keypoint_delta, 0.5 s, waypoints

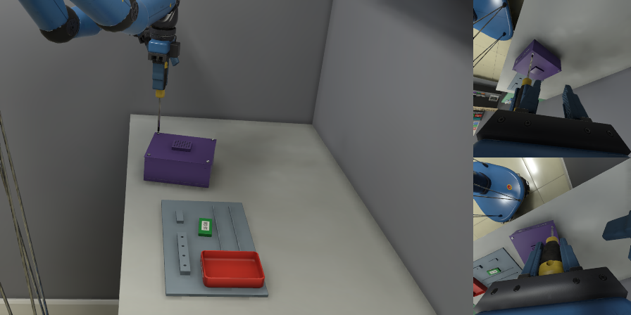R -151 513 1634, 1 100 3, 13 -3 99, 33. L -146 485 1742, 42 80 -44, 81 -11 58, 44. Base. Camera 735, 4 40 92, 99 -11 0

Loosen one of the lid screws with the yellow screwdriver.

R500509498513499533487501468 L500500500 B500500500
